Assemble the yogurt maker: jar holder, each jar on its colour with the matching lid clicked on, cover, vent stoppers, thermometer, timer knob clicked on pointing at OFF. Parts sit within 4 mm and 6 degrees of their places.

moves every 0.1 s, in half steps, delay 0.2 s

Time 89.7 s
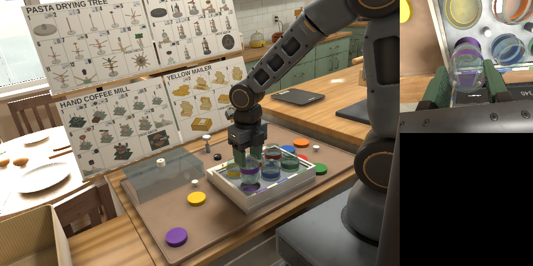C523 R525604424495600507583500555047e579500380

R500500500
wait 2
R499504502
R500512503
R500522503
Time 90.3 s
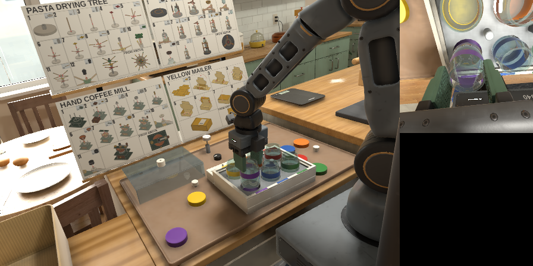C523 R525605424495600507583500555047e578500381

R500530500
R500530500
R500526500
R500514500
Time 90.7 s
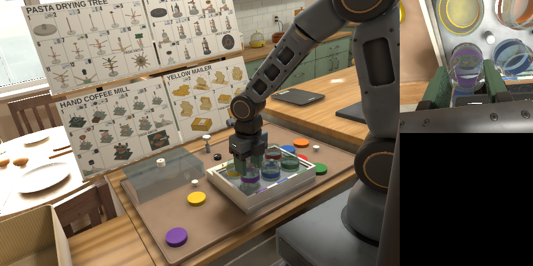C523 R524611424495600507583500555047e574501384

hold
hold
R500502500500500500510
hold
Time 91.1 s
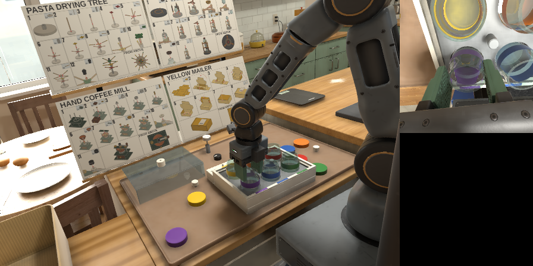C523 R525613424495600507583500555047e573502385

hold
hold
hold
hold
hold
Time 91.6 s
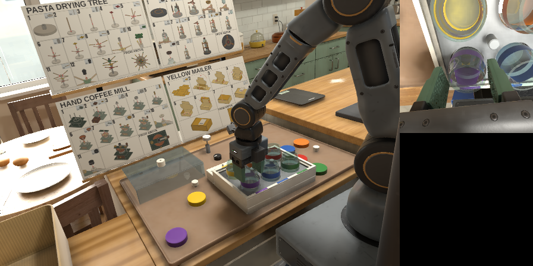C523 R525613424495600507583500555057e573502385

hold
R494474501
R480450502500498500514
R446456504498496499500
R411476506495494496500
R393494507494494495500
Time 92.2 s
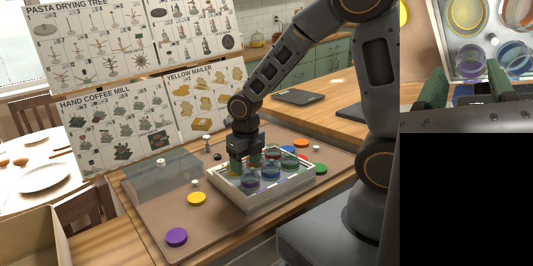C523 R516605425496600506582500557057e574501383

R393506507494494495500
R395520507495494496500
R400534508494492498500
R427556506
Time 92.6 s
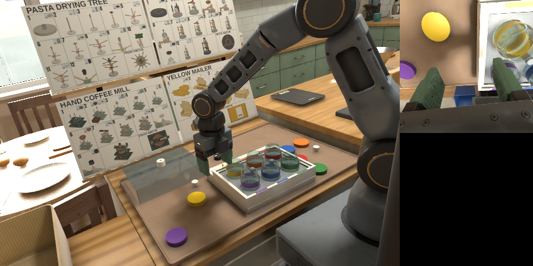C523 R496607426499600502580499560071e557509391

R453572504
R478572503500498500500
R493560499
R500534500
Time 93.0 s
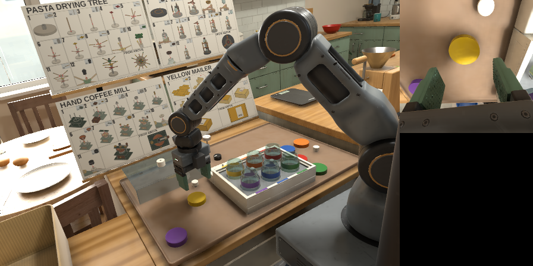C523 R484620427501600500578499562071e544518396

R500510500
hold
hold
R501518498
R501534498499500502500
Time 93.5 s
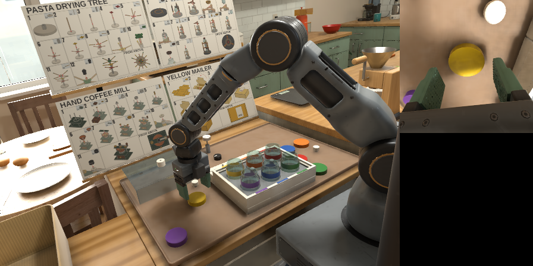C523 R484625427500600500578500563071e542520397

R500540500
R500534500
R500522500
hold
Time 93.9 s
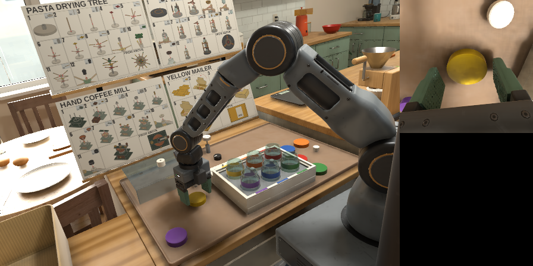C523 R484632427500600500578500563071e539524399

hold
R500498500500500500475
hold
hold
hold
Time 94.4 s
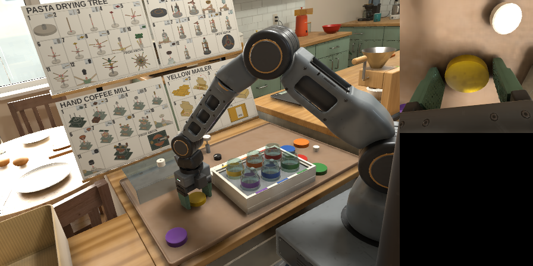C523 R484633427500600500578500563071e538524399

hold
hold
hold
hold
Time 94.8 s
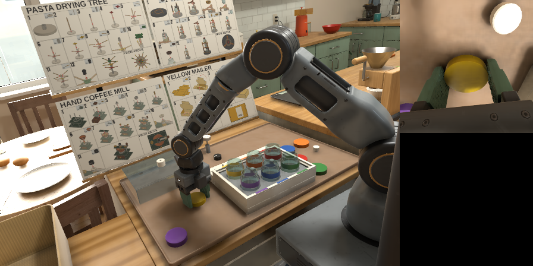C523 R484633427500600500578500563056e538524399

R503478500
R503454500
R503426502500502500500
R511410506
R533408513500504500500
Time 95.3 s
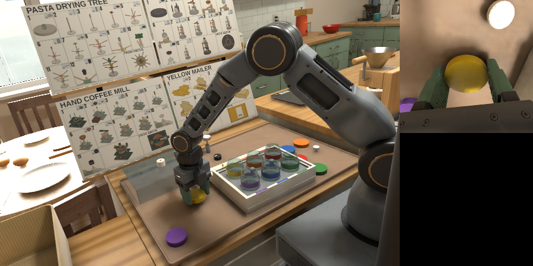C523 R484627427500600500578500563056e542520397

R555424521500508500500
R575448531500512500500
R587470538498514499500
R593484540500514497500
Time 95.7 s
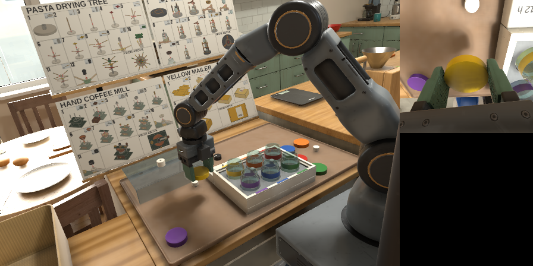C523 R493608430499600500581501559056e555510394

R593492537501514498500
R570510527500512500500
R544524519500508500500
R518520509
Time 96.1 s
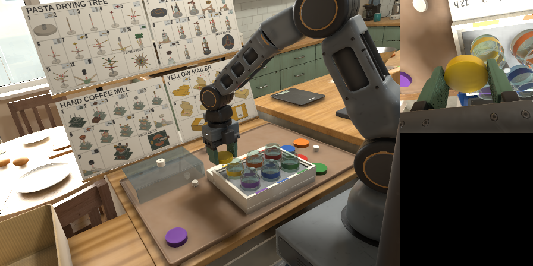C523 R512605438499600500587501550056e565506393

R506508502
hold
hold
hold
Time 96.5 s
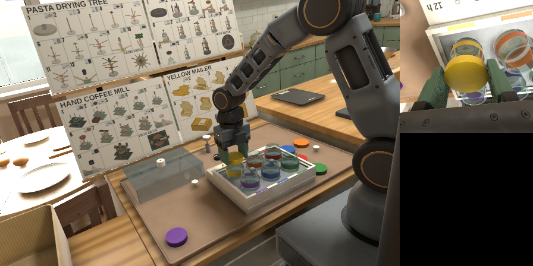C523 R516609440499600500588501548056e565506394

hold
R500504500
R502510501
R502516501
R500522500
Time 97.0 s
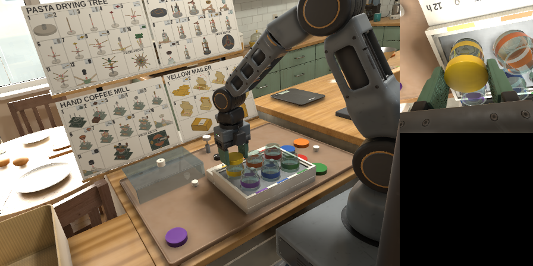C523 R516610440499600500588501548056e565506395

R500524500
R500522500
R500516500
R500514500
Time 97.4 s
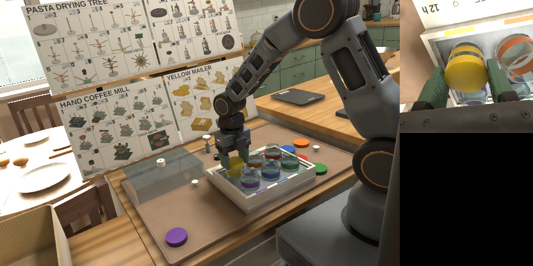C523 R516613440499600500588501548056e563507396

R500504500
R500494500
R500492500
hold
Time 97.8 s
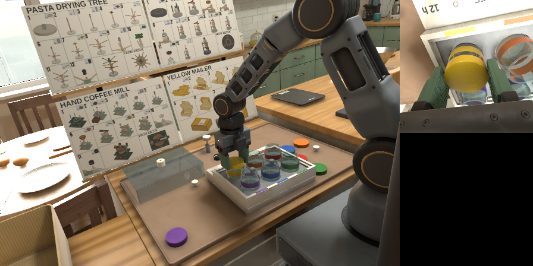C523 R516613440499600500588501548056e564507396

hold
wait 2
R500502500
R500506500500500500510
R500506500500500500508
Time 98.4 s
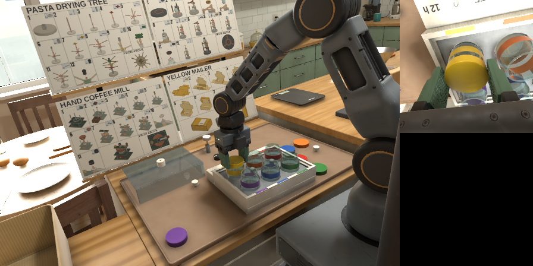C523 R516612440499600500588501548056e564507396

hold
hold
hold
hold
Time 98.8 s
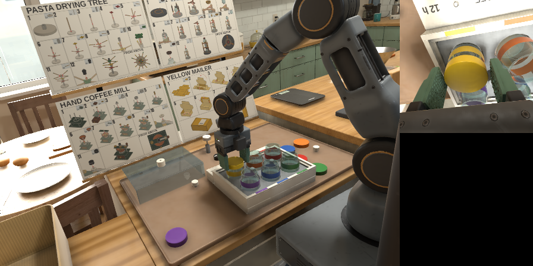C523 R516613440499600500588501548065e563507396

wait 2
R503472502
R509444507498504499507
R535440527497512498500
R557454550494518498500
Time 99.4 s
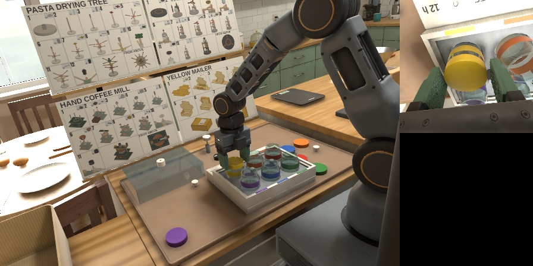C523 R516609441499600500588501548064e566506394

R573484565493524499500
R580508570493528499500
R583522573492528497500
R584522574492526497500
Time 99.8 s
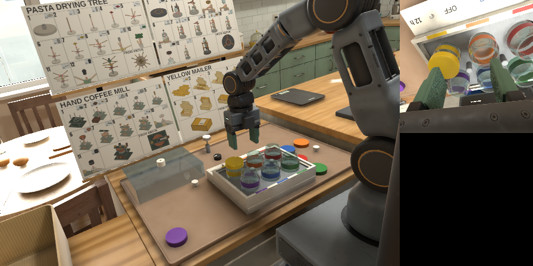C523 R530602452500600495594502534068e572505398

R583522573492528497500
R584522574492528497500
R584524574492528497500
R581526572494526498500
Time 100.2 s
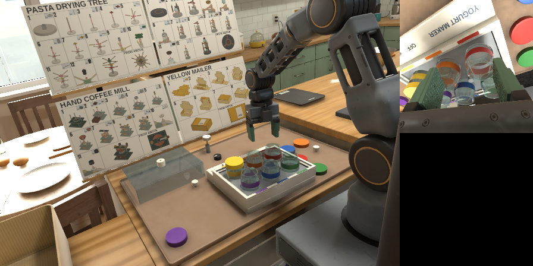C523 R548606468500599489599502513071e575510409

R573540565494524498500
R562556557494522498500
R540566537497514498500
R521566519498508499500
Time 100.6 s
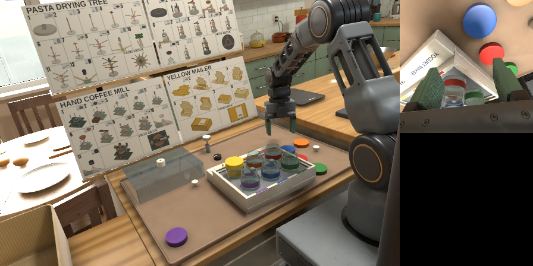C523 R564613482499599484600500494071e580518423

R506542505
R502516501
hold
hold
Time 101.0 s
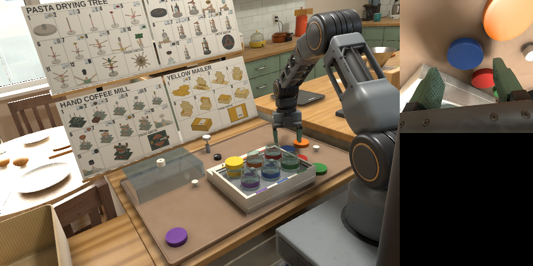C523 R569624486498598482599500489071e580523428

R498516496
R498532493503498500500
R498540496
R498534499500500500500
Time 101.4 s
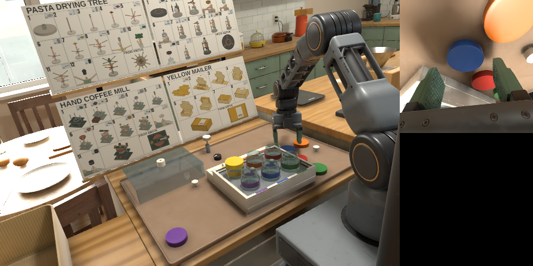C523 R569627485498598483599500489071e580524429

R500520500
hold
hold
R500500500500500500475
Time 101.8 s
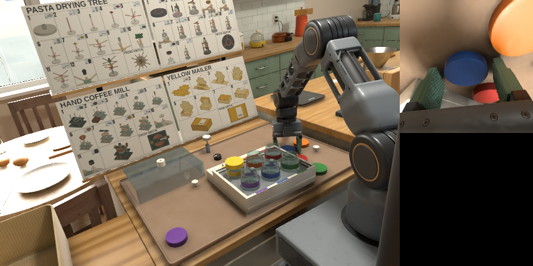C523 R568632485499599483599500489071e579526431

hold
hold
hold
hold
hold
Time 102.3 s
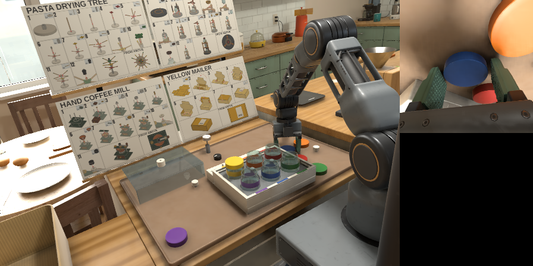C523 R568633485499599483599500489057e579526431

hold
hold
R500476500
R500448497
R498420493500498500500
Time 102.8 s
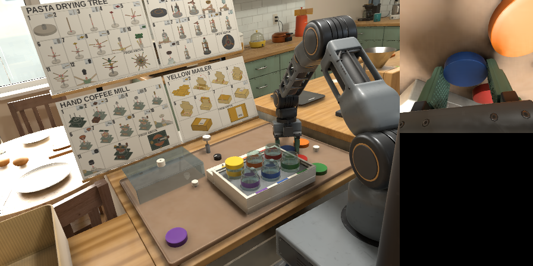C523 R568631485499599483599500489055e580525430

R494406485500496500500
R481410462500490500500
R468428437500482500500
R459452417498476499500
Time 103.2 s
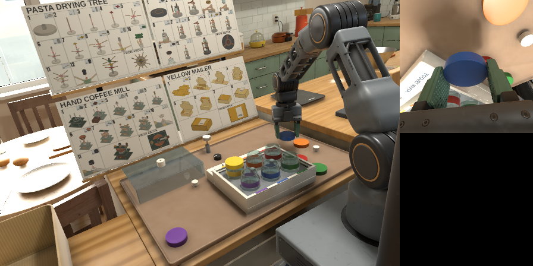C523 R566612481499599484600500493055e580516419

R455472406497474500500
R451482400497472500500
R452484399500472500500
R453484402500474500500
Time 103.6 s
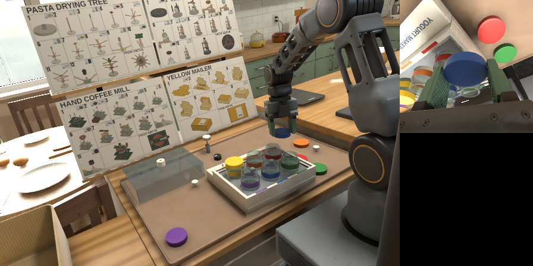C523 R557604461502599484599500512055e578506404

R453484402497474500500
R453492402497472500500
R457506410499474502500
R470528438499482502500
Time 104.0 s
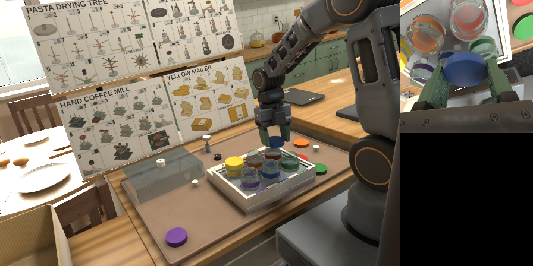C523 R547601440506599485595499532055e579502389

R485544468
R493534487498496499500
R498510496500498500500
hold
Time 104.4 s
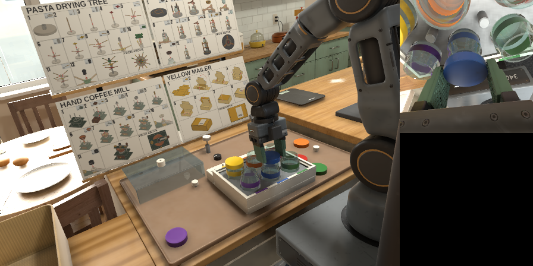C523 R542608431507599484592500540055e577502388

hold
R499506502
R499512502
R500518503
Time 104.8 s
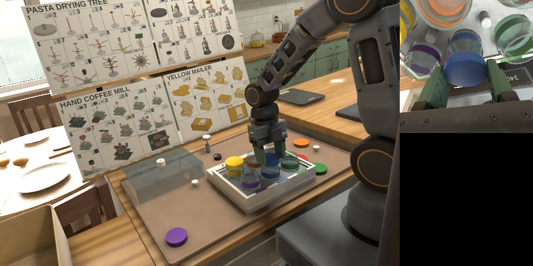C523 R542608431507599485592500540055e577502388

R502522501
R500524500
R500522500
R500516500
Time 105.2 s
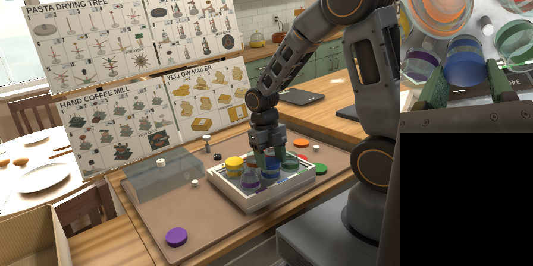C523 R542612431507599484592500540055e575503391

hold
R500506500
R500496500
R500494500
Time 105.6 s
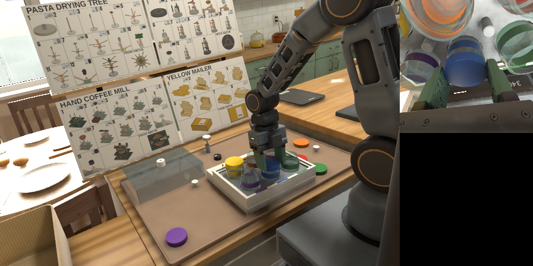C523 R542612431507599485592500540055e575503391

hold
hold
hold
hold
R500502500
